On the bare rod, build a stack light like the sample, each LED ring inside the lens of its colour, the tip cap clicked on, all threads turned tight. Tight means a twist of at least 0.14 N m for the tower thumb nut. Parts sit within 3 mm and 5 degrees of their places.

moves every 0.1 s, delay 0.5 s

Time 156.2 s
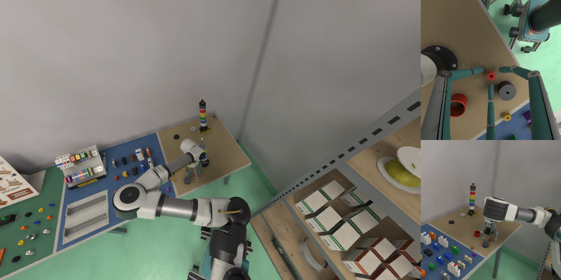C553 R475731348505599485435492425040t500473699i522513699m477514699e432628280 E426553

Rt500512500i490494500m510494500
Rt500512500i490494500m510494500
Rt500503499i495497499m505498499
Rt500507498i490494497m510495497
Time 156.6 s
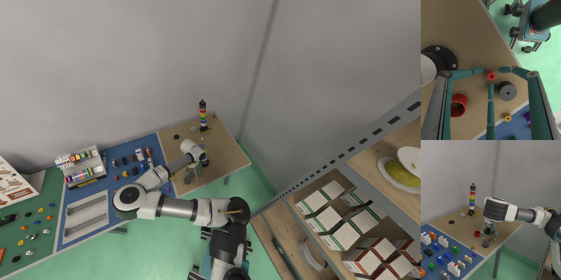C553 R475731348505599486435492425040t500474699i522513700m477513699e432628280 E426553

Rt500510496i485492494m514492494
Ri486493495m513493495
R501497499
R500487498500499500500i486492495
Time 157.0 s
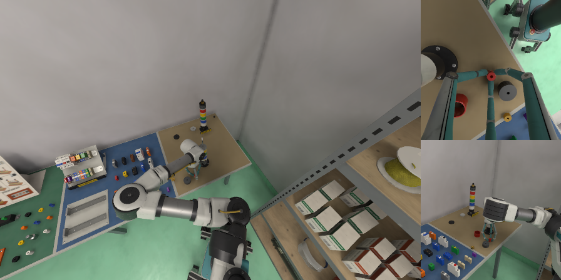C553 R475731348505599486435492425019t500484700i514508700m486508700e432628280 E426553

R499475497500498500500
R495460495500496500500
R492450494500494500500
R492441496499491500500e512468482
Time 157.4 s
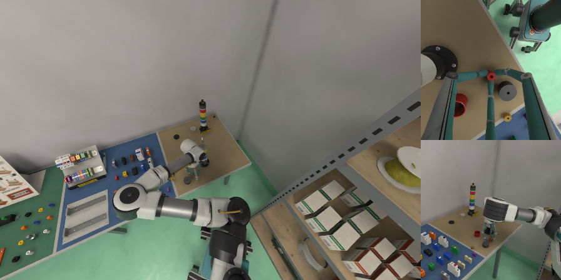C553 R475731348505599486435492425016t500486698i513507699m487507699e432628280 E426553

R495435500499488500500e515465488
R500432506499486500500e516465495
R504432510499484500500e517466500
R506433512499481499500e519465502
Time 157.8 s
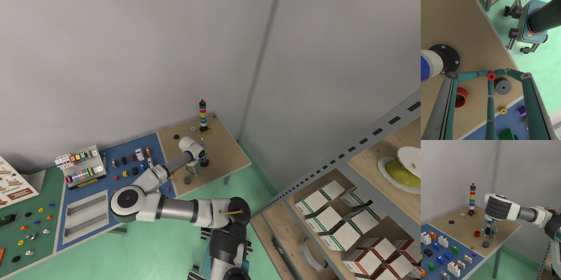C553 R473720347506599486438492422016t500486698i513507699m487507699e434622275 E426553

R508434513500479499500
R509435515500477500500
R511437517500477500500
R513440522500477500500
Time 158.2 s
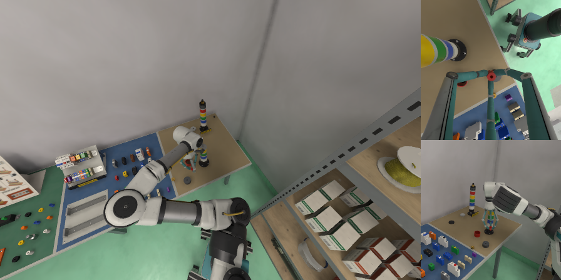C553 R473697349508599486451492413016t500486698i513507699m487507699e439610271 E426553

R516443527500478500500e525469522
R520449533500480500500e527470530
R524457537500483500500
R522469533500488500500
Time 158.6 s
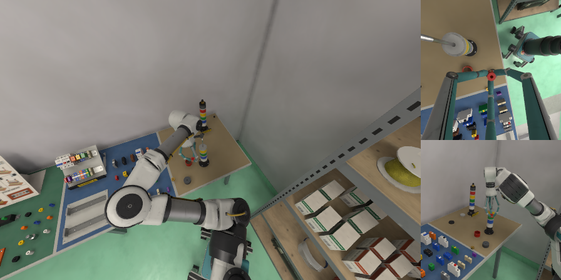C553 R476675355511599489475492403016t500486698i513507699m487507699e447598272 E426553

R516479525500492500500t500508498i486491494
R509488513
R504493504501498500500
hold
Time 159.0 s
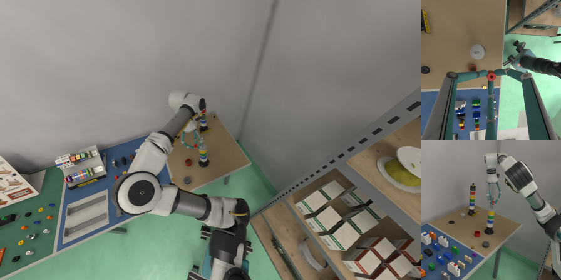C553 R483655368514599492502492400016t500486698i513507699m487507699e456587281 E426553

hold
hold
hold
hold
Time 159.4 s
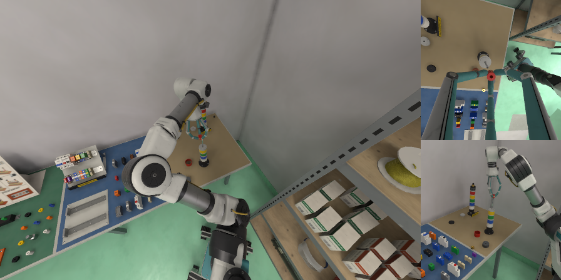C553 R486651372514599493507492401016t500486699i513507699m487507699e460584286 E426553

R505502504501500502500
R509504509502500504500
R510506509502500505500
R507506505
R502506500
R500505499
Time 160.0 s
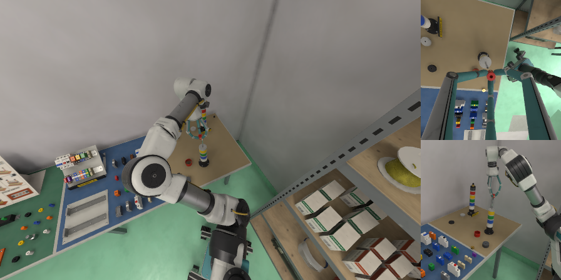C553 R486651372514599493507492401016t500486699i513507699m487507699e460584286 E426553

R500503498
hold
hold
hold
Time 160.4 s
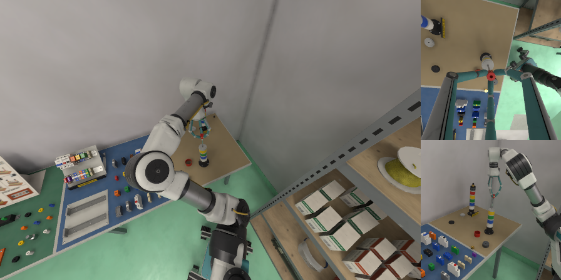C553 R488654376510599495507494400016t500486699i513507699m487507699e461583288 E426553

R501511498
R501524498
R501540499e491509508
R501548499e490511510
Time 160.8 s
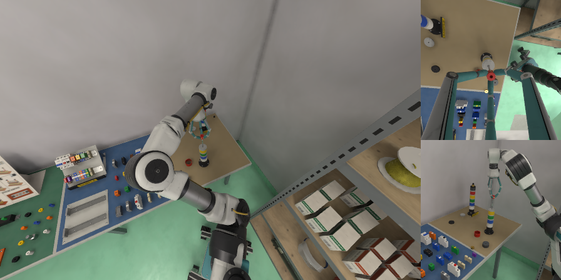C553 R488655376510599495507494400016t500486699i513507699m487507699e461583288 E426553

R501545499e491510510
R501536498e492510509
R501523498e495507508
R501514498e497505506
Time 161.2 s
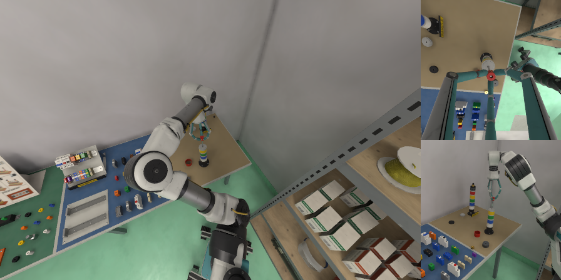C553 R488662376510599495507494400016t500485699i513507699m487507699e459585289 E426553

R501506498
hold
hold
Rt500507498i490494496m509495497
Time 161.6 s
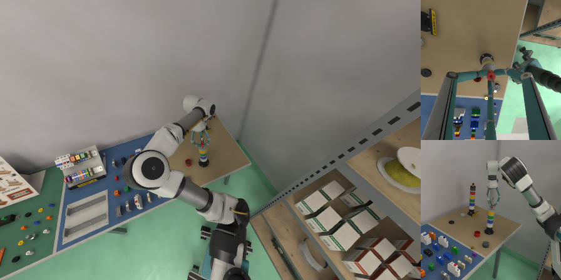C553 R488676376510599495507494400016t500485699i513507699m487507699e457588291 E426553

R500499499t500502499i496498499m503498499
Rt500499500i501500500m499500500
R501497499t500499500i501501500m499501500
R500489498t500498500i501501500m498501500
R499480497t500498500i501501500m498501500
R491475492t500494500i505503500m495503500
R484478487t500489500i510506500m491506500
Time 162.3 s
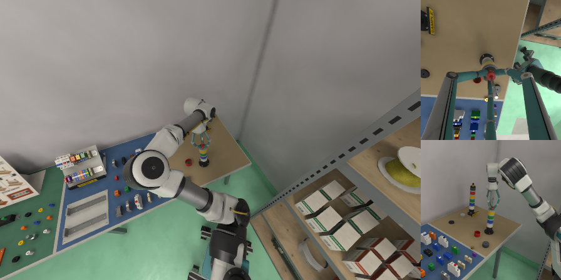C553 R488678376510599495507494400018t500484699i514507699m486507699e456588291 E426553

R479486484t500485500i514508500m487508500
R478495485t500485500i514508500m486508500
R477511486500500501500i509506500
R474526487
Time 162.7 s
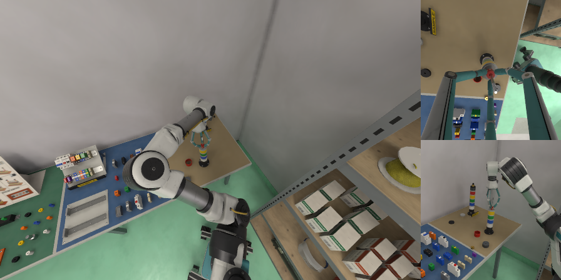C553 R486672374510599495507494400028t500479699i518510699m482510699e457587289 E426553

R470540489501500502500e485516494
R469548493502500503500
R472553501502500504500
R476555508502500505500
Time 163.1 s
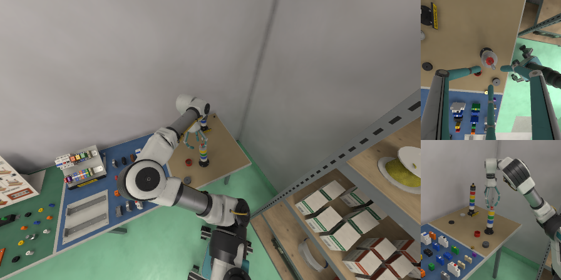C553 R480671370510599495507495400061t500463699i532518699m468518699e454589283 E426553

R479557512502501505500
R483558512502501505500
R488558509502500504500e488522523
R492555506502500503500e490520521
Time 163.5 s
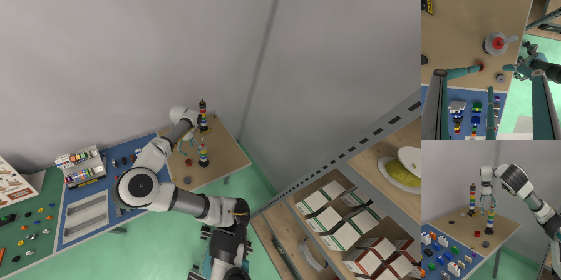C553 R469687368507600497508496400064t500462699i533519699m467519699e449595281 E426553

R496545502502500502500
R499532500502500502500
R501517499
hold
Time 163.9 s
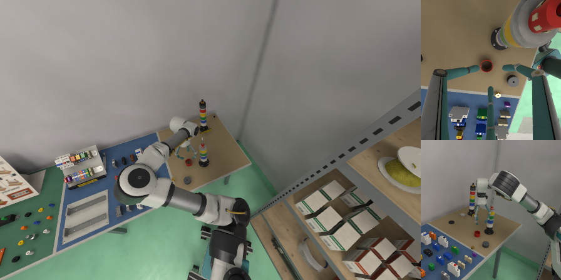C553 R462707373502600498507498400064t500462699i533519699m467519699e444603288 E426553

hold
R500498498
hold
hold
